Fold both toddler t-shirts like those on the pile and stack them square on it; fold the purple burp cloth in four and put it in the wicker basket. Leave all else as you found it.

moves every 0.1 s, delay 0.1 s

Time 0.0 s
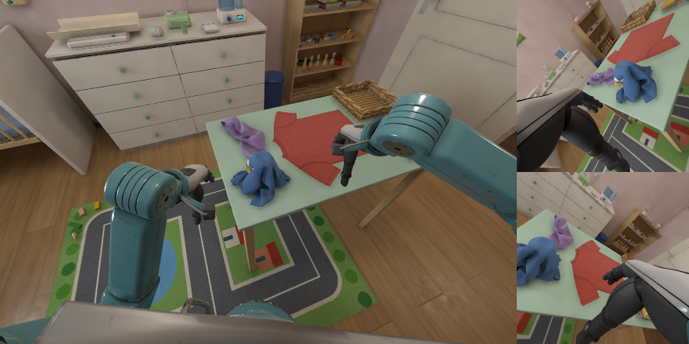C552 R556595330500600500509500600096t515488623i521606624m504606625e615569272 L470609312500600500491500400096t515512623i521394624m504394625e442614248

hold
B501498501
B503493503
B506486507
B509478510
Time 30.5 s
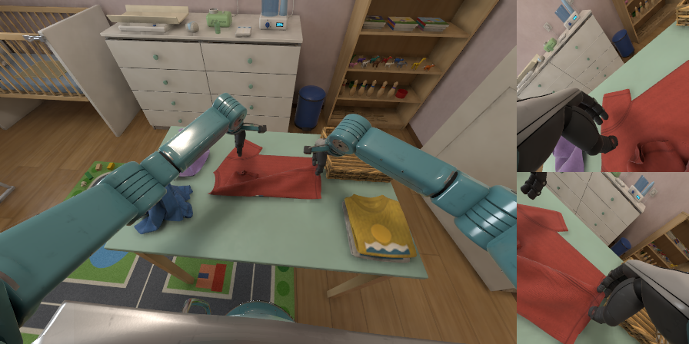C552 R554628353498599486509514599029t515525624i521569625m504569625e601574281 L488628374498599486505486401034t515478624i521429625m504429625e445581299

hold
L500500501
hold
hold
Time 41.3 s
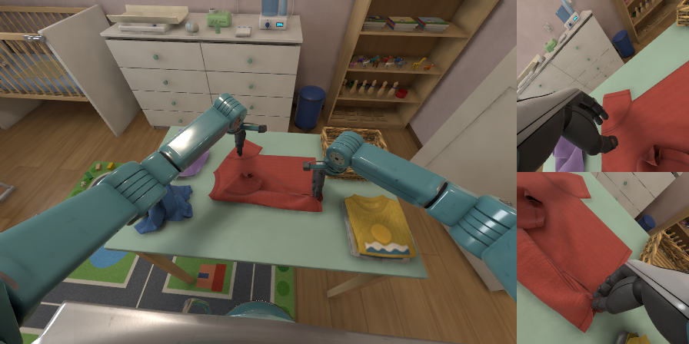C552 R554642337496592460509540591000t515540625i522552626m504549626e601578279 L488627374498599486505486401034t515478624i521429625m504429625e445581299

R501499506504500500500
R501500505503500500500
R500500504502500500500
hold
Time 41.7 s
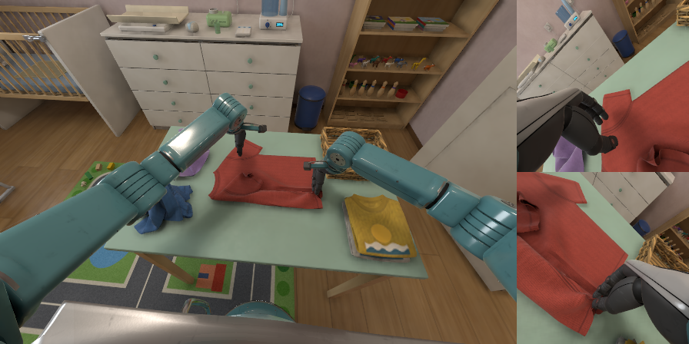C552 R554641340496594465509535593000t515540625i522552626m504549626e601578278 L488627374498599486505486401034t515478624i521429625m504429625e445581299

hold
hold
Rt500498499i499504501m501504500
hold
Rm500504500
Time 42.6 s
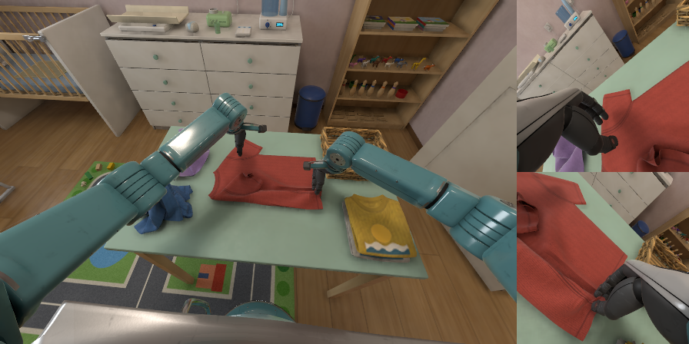C552 R554641340496594466509534594008t515534624i520558628m505556626e601578278 L488627374498599486505486401034t515478624i521429625m504429625e445581299

Rt498491500i500504500m500504499
Rt498491500i500504500m500504499
Rt499493500i500504501m500504500
Ri500504501m500505500
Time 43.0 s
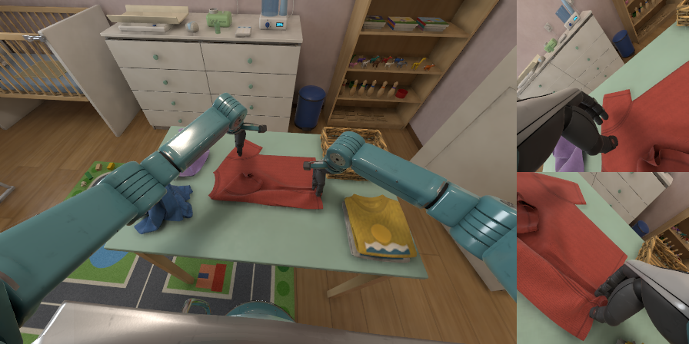C552 R554641340496594466509534594021t513524624i520560628m504561625e601578278 L488627374498599486505486401034t515478624i521429625m504429625e445581299

hold
Ri500504501
hold
hold
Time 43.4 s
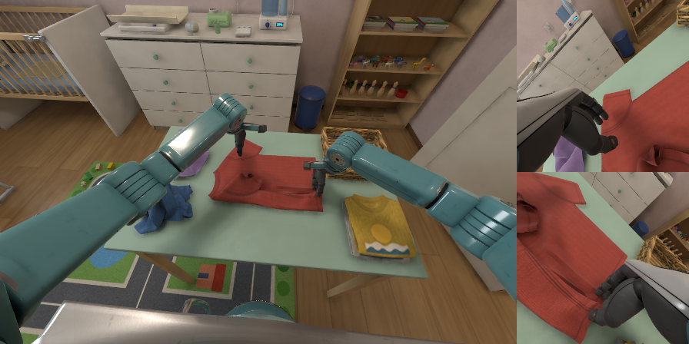C552 R554641340496594466509534594029t513521624i520565629m504565625e601578278 L488627374498599486505486401034t515478624i521429625m504429625e445581299

Ri500504500
Ri500504500
R500499500501500500500t502504500i501501497m500504500
R500495501502500499500i501501497
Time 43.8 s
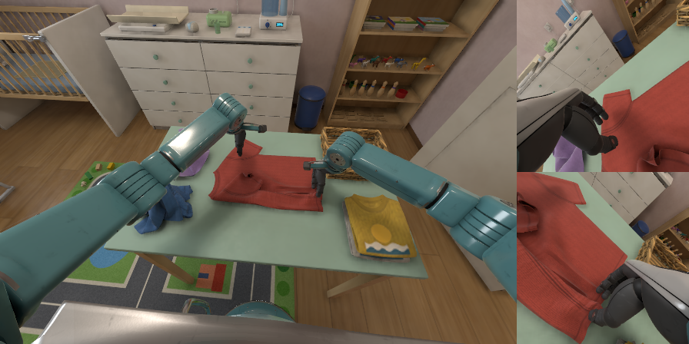C552 R554641340496594466509534594031t513521624i520570629m504565625e601578278 L488627374498599486505486401034t515478624i521429625m504429625e445581299

R500491501503500499500t502503500i501500497
R499487503504500500500
R498485505505500500500
R497484507507500499500e504493501
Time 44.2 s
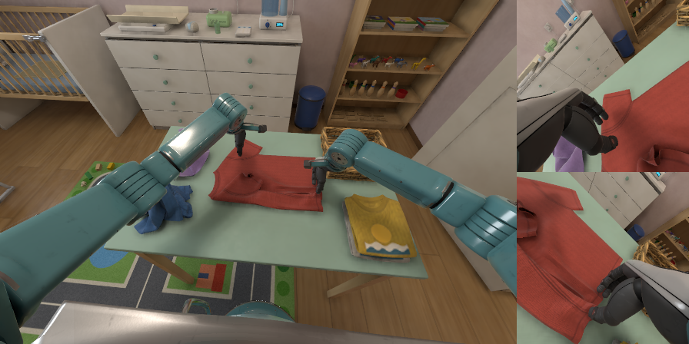C552 R554637342497596471509529595029t515524624i521569625m504569625e602577278 L488627374498599486505486401034t515478624i521429625m504429625e445581299

R497486509510500499500
R496488511512500499500
R495491511512500499500
R495493512512500499500
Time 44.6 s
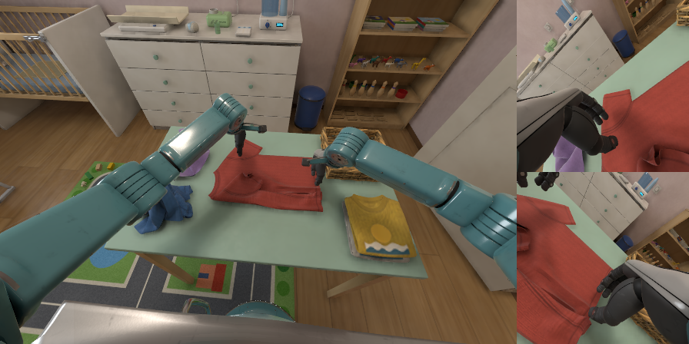C552 R552632346499599486509514599030t515524625i521569625m504569625e604576278 L488628374498599486505486401034t515478624i521429625m504429625e445581299

R496496512510500499500
R497498510507500500500
R498499507505500500500
hold
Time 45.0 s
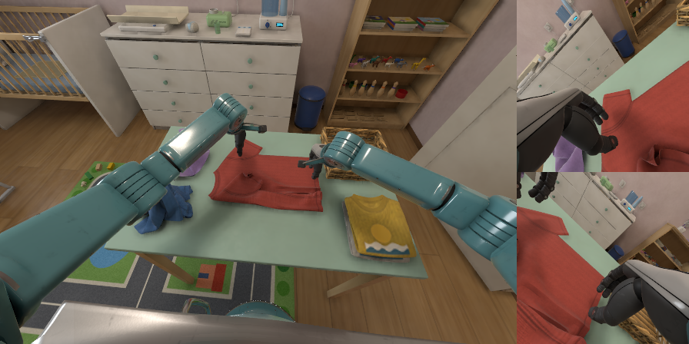C552 R551630351500600499509501600030t515524625i521569625m504569625e603577278 L488628374498599486505486401034t515478624i521429625m504429625e445581299

hold
hold
B503500500
B514500500
B529500499
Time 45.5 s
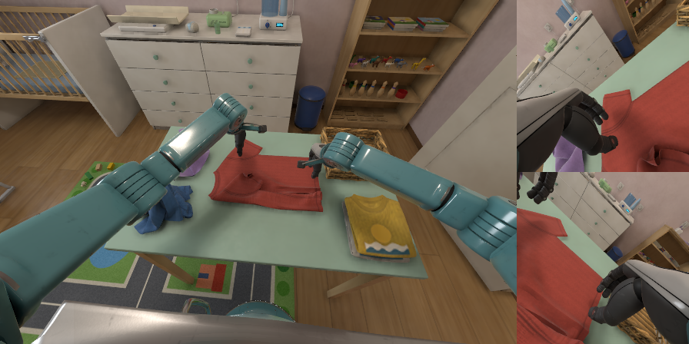C552 R551630352500600500509500600030t515524625i521569625m504569625e603577278 L488628374498599486505486401034t515478624i521429625m504429625e445581299

B541500499
L500502502 B545500499
B539500500
B524500500
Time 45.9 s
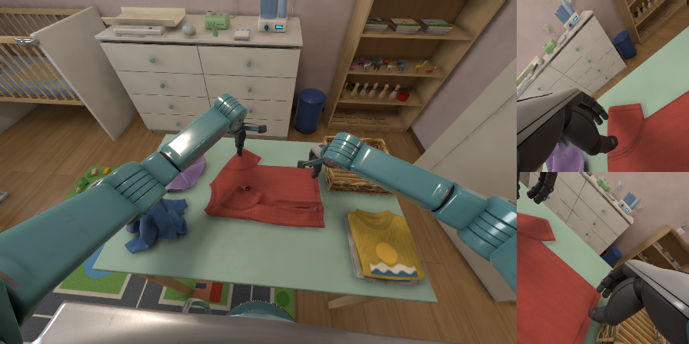C552 R551630352500600500509500600030t515524625i521569625m504569625e603577277 L488628374498599486505486401034t515478624i521429625m504429625e445581298

hold
hold
hold
hold
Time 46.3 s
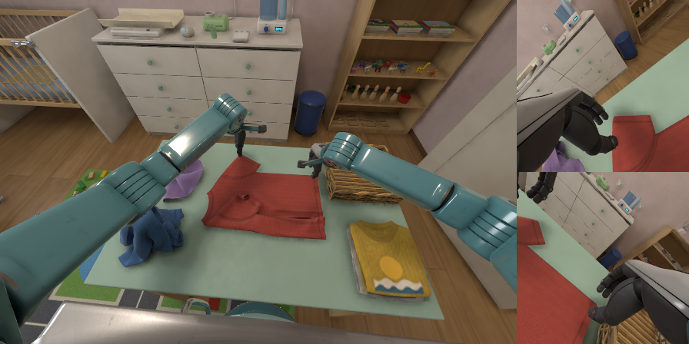C552 R551630352500600500509500600030t515524625i521569625m504569625e603577278 L488627374498599486505486401034t515478624i521429625m504429625e445581299

hold
hold
hold
R501501501t500501500i500499500m500499500 L501502501501502500500
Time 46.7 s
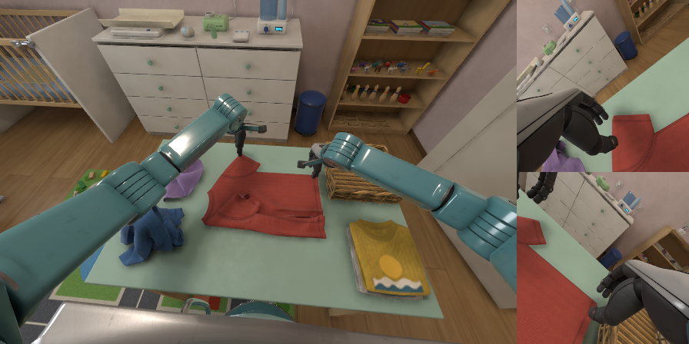C552 R551630352500600500509500600030t515524625i521569625m504569625e603577278 L488628374498599486505486401034t515478624i521429625m504429625e445581299

R501503502 L501504503501503500500t500494499i500504499m500502499
R502504502 L502506504502505499500t500499500i500502500m500502500
R503505503 L503507505503508499500t500494499i500504499
R503507503 L503510505503509499500t501487497i500508498m500505499
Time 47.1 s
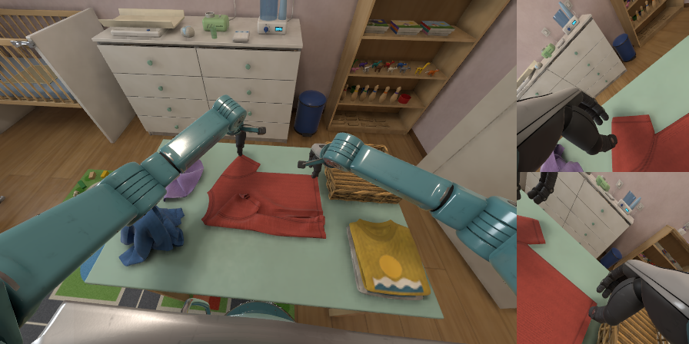C552 R551631352500600500509500600028t515525624i521568625m504568625e603578278 L489629375498599488500488401029t515475624i521432625m504430625e445581298

R503509503 L503511505503510499500t500499500i500501500m500501500
R503510503 L503512505503511499500t499505501i500496501m500499500
R502509503 L502512505504511499500m500498501
R502509503 L502512504504510498500t500505501i500497501
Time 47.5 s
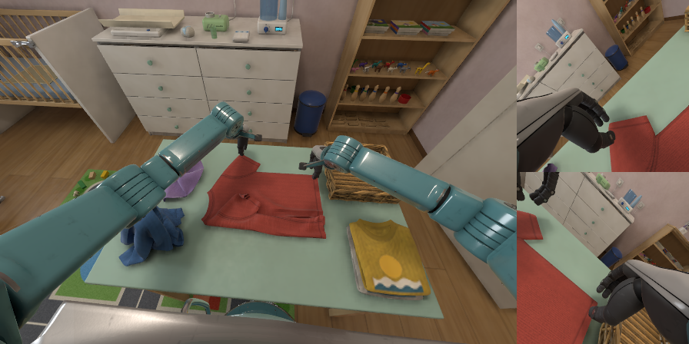C552 R553635354500600500510500600028t515525624i521568625m504568625e602579277 L490634377498600493485492401023t515471623i521434625m504432625e445582298

R502510502 L501512503504510498500
R501511502 L501512502504510498500
R500511501 L501513500503509499500
R500512500 L501513500502506500500
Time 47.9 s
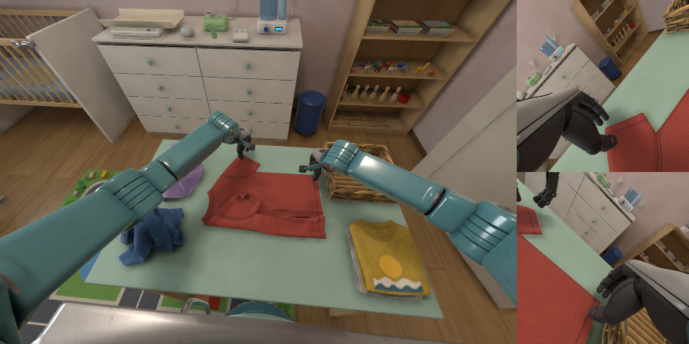C552 R553639355500600500509500600028t515525624i521568625m504568625e601580277 L491639379500600499470499405030t515476624i521431626m504431625e443584297

R500512500 L500512500
R500511500 L500511500
R500510500 L500510500
R500508500 L500508500
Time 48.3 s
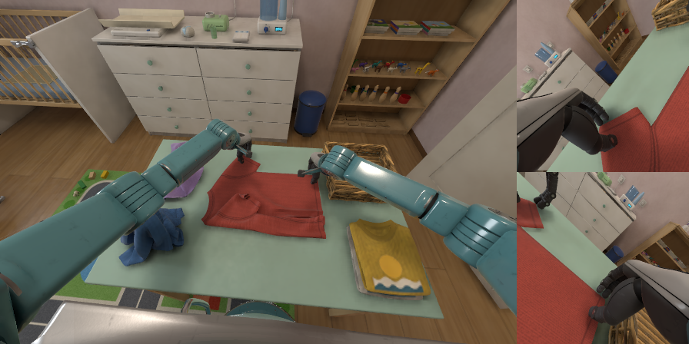C552 R553644355500600500510500600028t515525624i521568625m504568625e599582276 L491644379500600500465500406030t515476624i521431626m504431625e444585296

R500506500 L500505500
R500503500 L500502500
hold
Rt501501500
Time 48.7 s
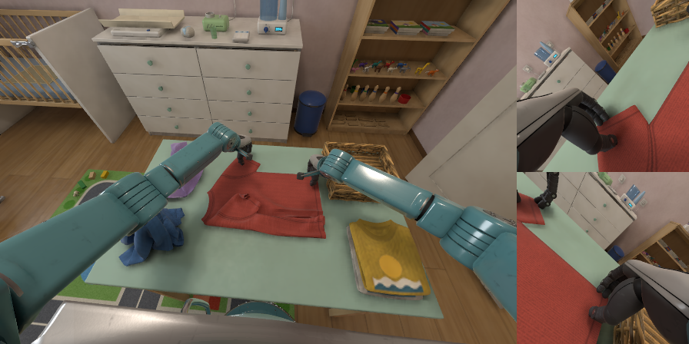C552 R553646355500600500509500600028t515525624i521568625m504568625e598583276 L491646379500600501465500406030t515476624i521431626m504431625e445585296

hold
Rt501503500i500497500m500497500 Lt500497500i500503500m500503500
Rt500505500i500495500m500495500 Lt500495500i500505500m500505500
Rt500505500m500495500 Li500506500
Rt500506500i500495500m500495500 Lt500495500i500506500m500505500
Rt500506500i500495500m500495500 Lt500496500i500506500m500505500
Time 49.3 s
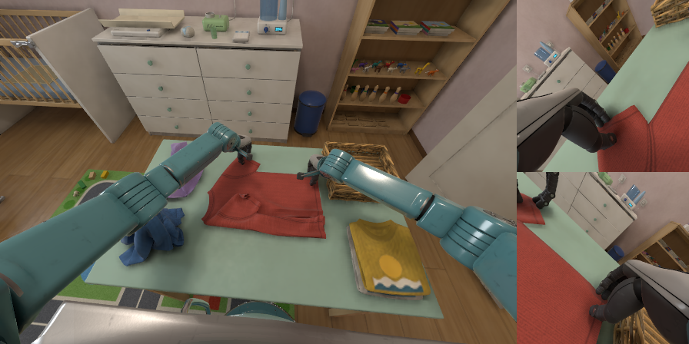C552 R553646355500600500509500600020t515528625i521564625m504563625e598583276 L491646379500600501465500406021t515472624i521436626m504435625e445585296

Rt500506500i500495500m500495500 Lt500496500i500506500m500505500
Rt500507500i500495500m500495500 Lt500496500i500506500m500505500
Rt500508499i500495500m500495500 Lt500495500i500506500m500505500
Rt501508499i500495500m500495500 Lt500495500i500506500m500505500
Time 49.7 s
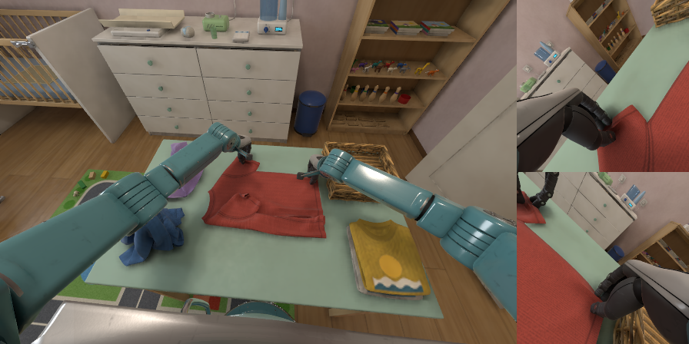C552 R553646355500600500509500600010t515533625i521558626m504557626e598583276 L491646379500600500465500406011t515468625i521443626m504441625e445585296

Rt501508499i500494500m500494500 Lt500494500i500507499m500505500
Ri500494500m500494500 Lt500494500i500507499m500505500
Rt500506499i500494499m500494499 Lt500494499i500507498m500505500
Rt500504499i500497499m500498499 Lt500493499m500505500
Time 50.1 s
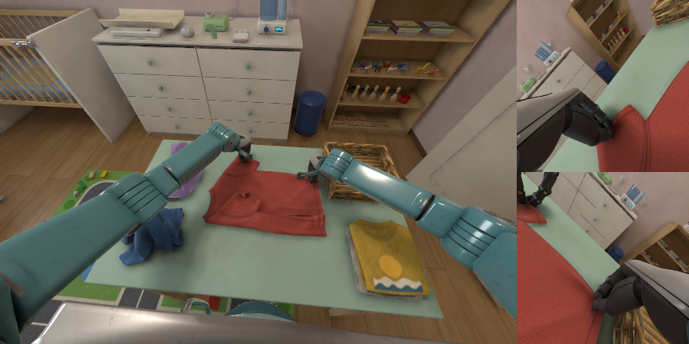C552 R553646355500600500509500600000t515537625i522553626m504552626e598583276 L491646379500600500465500406001t515464625i521449626m504447625e445585296

Rt501511497i499493498m500497498 Lt500497499m500505500
Rt501517494i498490496m500495497 Lt500494498i499502499m500501499
Rt502521493i498487495m500494497 Lt501488496i499507497m501502498
Rt502520493 Lt502482494i499511496m501503498
Lt502480493i499512495m501505498
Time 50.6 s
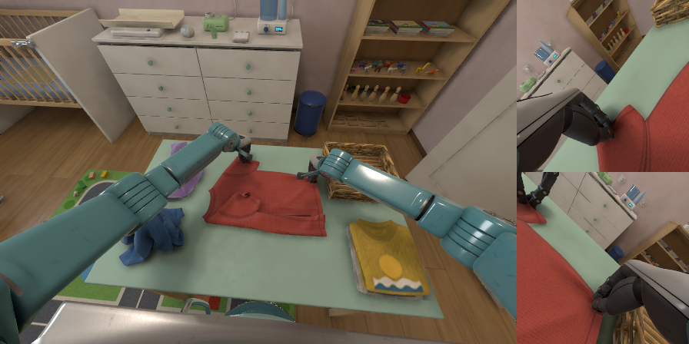C552 R553646355500600500509500600000t515538625i520552626m504550625e598583276 L491646379500600500465500406000t515464625i521450625m504450625e445585296

hold
hold
hold
R501500500 L500498500
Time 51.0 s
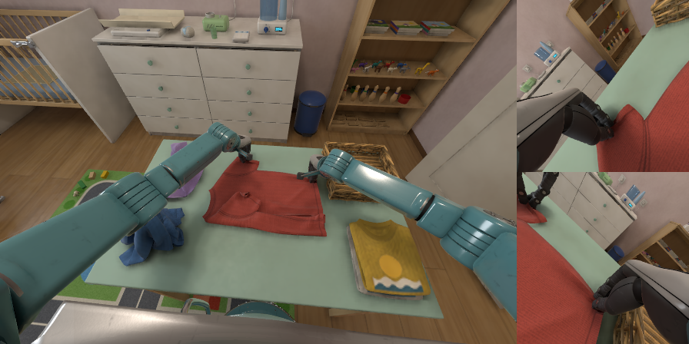C552 R553646355500600500509500600000t515539625i520552626m504550625e598583276 L491646379500600500465500406000t515462625i523450625m505451625e445585296

R501498500501500500500 L500495499
R500495499 L500490498501500499500
R500492498502500499500 L500486497502500499500
R500491499503500499500 L500484495503500500500
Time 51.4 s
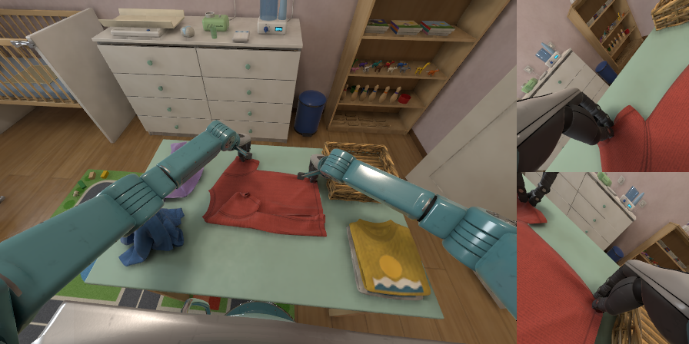C552 R553645354500600501509499600000t515539625i520552626m504550625e599583276 L491643378500600501465501406000t515462625i523450625m505451625e443586295

R500491498503500500500 L500483493503499500500
R500492497503500500500 L499482491503499499500
R500493497504500500500 L499482489503498499500
R499494496504500500500e506498497 L499483488503498500500
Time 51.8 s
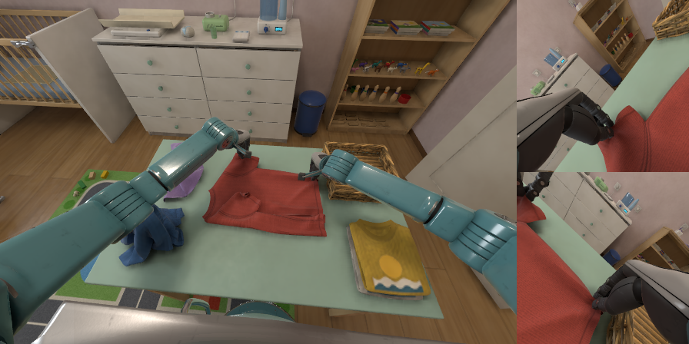C552 R553641354501600506509494599000t515539625i520552626m504550625e601583274 L491636375501600506467506406000t515462625i523450625m505451625e437588293

R500495496503500500500 L499484487504498500500
R500495495503500499500 L499485485504498499500
R499495495504500499500 L499487484503498499500e486505492
R499495494504500500500 L498489484503498499500
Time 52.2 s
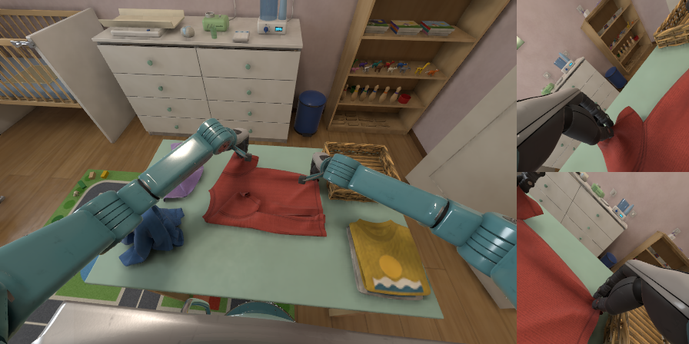C552 R553639352501599511509488599000t515539625i520552626m504550625e604582273 L490629369502599512470512405000t515462625i523450625m505451625e432591289

R500496493504500500500 L499491483504497499500
R500495493504500500500 L499491482504497499500
R499495492504500499500 L499491481504497499500
R500496491504500499500 L498492481504496499500
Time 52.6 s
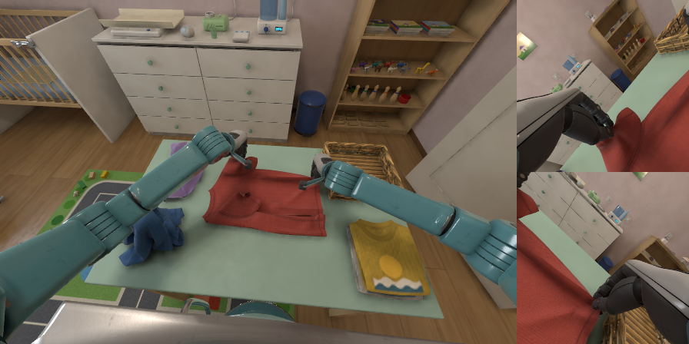C552 R553636349501598518509482598000t515539625i520552626m504550625e606583270 L490624362502598518474518405000t515462625i523450625m505451625e427594285

R500497490504500500500 L498493480504496499500
R500497490504500500500 L498495479504496499500
R499498490504500499500 L498497480504497499500
R499499491504500499500 L498500480504497499500
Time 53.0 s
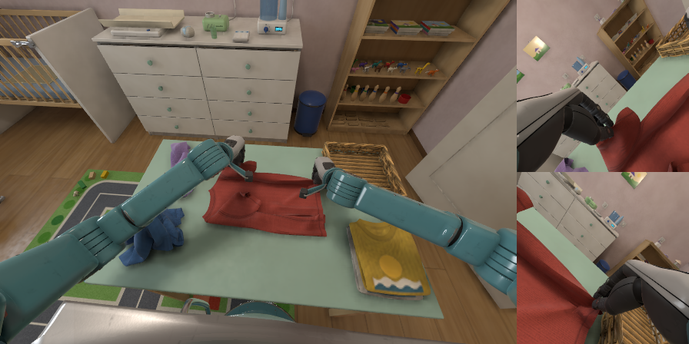C552 R553635345502597524509476597000t515539625i520552626m504550625e608584267 L489621353503597524480524405000t515462625i523450625m505451625e424598279

R499501491504500500500 L498503480503496499500
R500502490504500500500 L499505480503496499500e495507485
R500502490504500500500 L499506480504497499500
R500503490504500499500 L498508480504497499500
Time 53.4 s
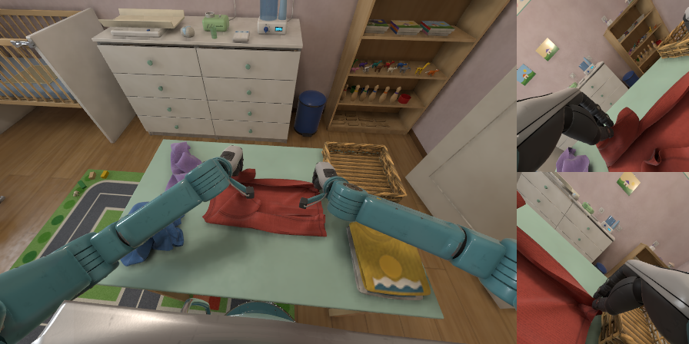C552 R552635341503595530509470595000t515539625i520552626m504550625e609586263 L488623345503595530485530406000t515462625i523450625m505451625e422601272

R499503490504500499500 L498509480503496499500
R499503491504500500500 L499510482503496498500
R499503492504500500500 L499510483504497498500
R500504492503500500500 L498511483503497499500
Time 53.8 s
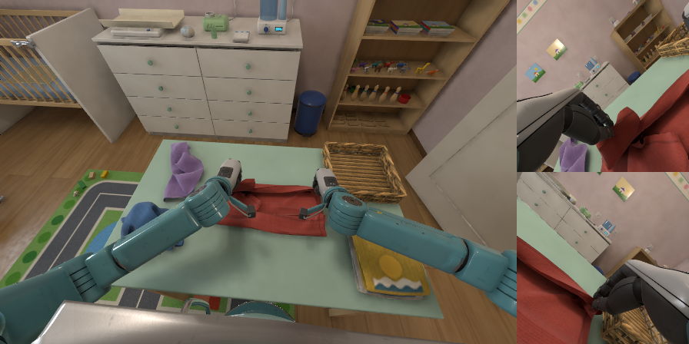C552 R552636338503594535509465593000t515539625i520552626m504550625e610588259 L487626337504593535491535407000t515462625i523450625m505450625e420605264

R500505492503500500500e502502495 L499512484503497499500
R500506493503500500500 L500514485503497499500
R500506494504500500500 L499515486504498499500
R500506494503500499500 L499515488503498499500
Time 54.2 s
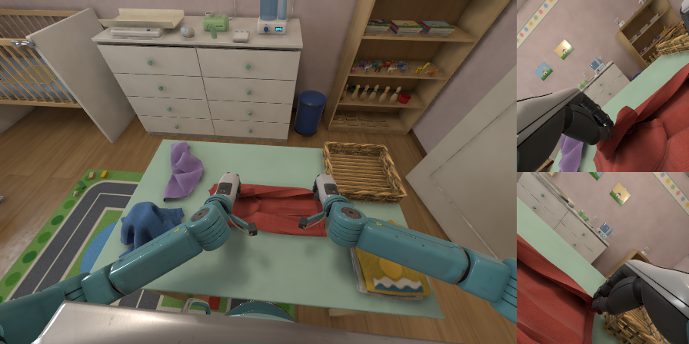C552 R552638335503592540509460591000t515539625i520552626m504550625e611589257 L487632330504592540495540408000t515462625i523450625m505450625e419608255

R500506495502500499500 L499513490502498499500e498501489
R500504497502500500500 L499510492502498499500e498501493
R500503498502500500500 L499508495e498501494
hold
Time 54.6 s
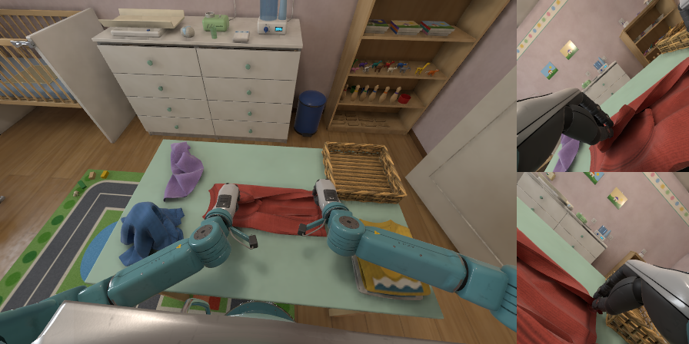C552 R552640333504590543508457590000t515539625i520552626m504550625e611591254 L486637326504590543498543410000t515462625i523450625m505450625e418608250

hold
L500500500
R500500500
hold
L500501500501500500500
R500502499502500500500 L500503500502500499500
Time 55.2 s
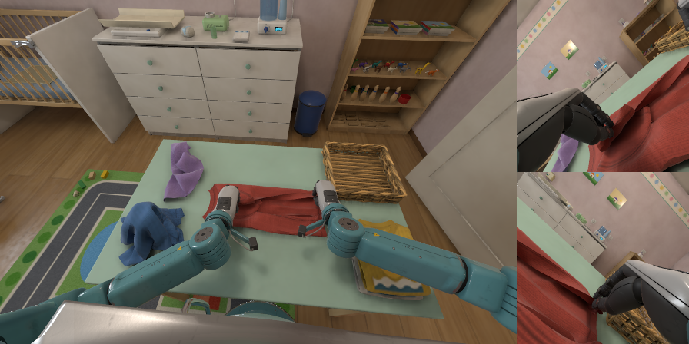C552 R552640333504590544508456589000t515539625i520552626m504550625e611591254 L486637326504590544499544410000t515462625i523450625m505450625e418609249

R500505498504500500500 L500506499504500499500
R500506497505500500500 L500507499505500500500
R500505497504500499500 L500507498504500500500
R500503499 L500504499
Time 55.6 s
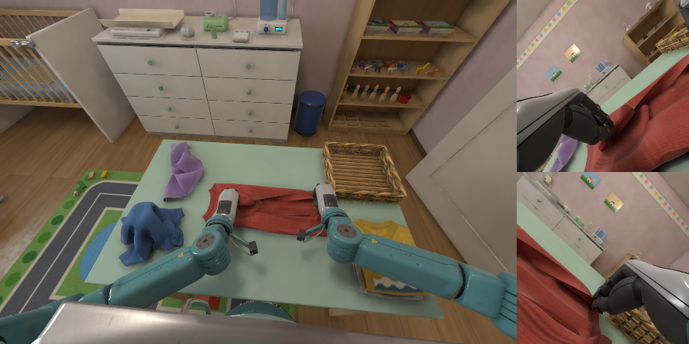C552 R552642332504587549508451587000t515539625i520552626m504550625e610593252 L486640326504587549499549413000t515462625i523450625m505450625e418609247

R500502500501500500500 L500501500501500500500
hold
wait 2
R499499499 L500500499
R499498498t501511496i500494498m500501499 L500499498t501490496i498504498m499498499
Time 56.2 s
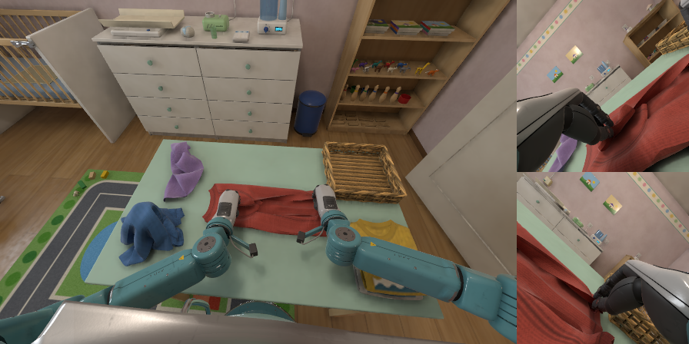C552 R552643332505587550508450586000t515539625i520552626m504550625e610593252 L486640326504587550499550413000t515462625i523450625m505450625e418609246

R500498498t501496498i501508500m500512500 L499498498t501504499i499490501m499487500
R500499498t500486499i501517499m500516500 L499498498t500515500i500479501m499481501
R500499498t500483500i500518499m501515500 Lt501518501i499480500m500485500
R500498498m500511500 L500499498t500513501m500489500
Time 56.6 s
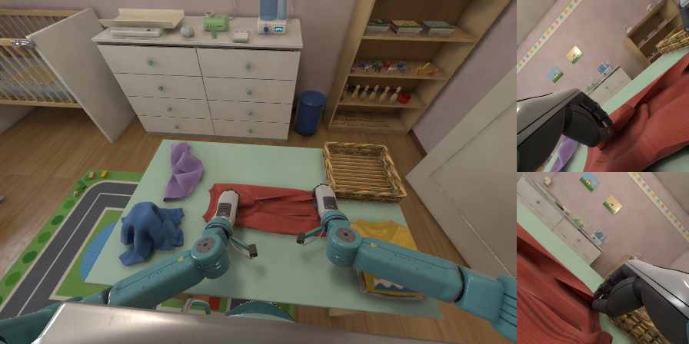C552 R552642331505587550508450586007t515536624i521557626m504559625e610593251 L486640325505587550499550413009t515465624i522442626m504440625e418609246

R500498499t500495500i500505500 L500498498i499496499
R500498499 L500498498
R500498498 L499499498
L499499498
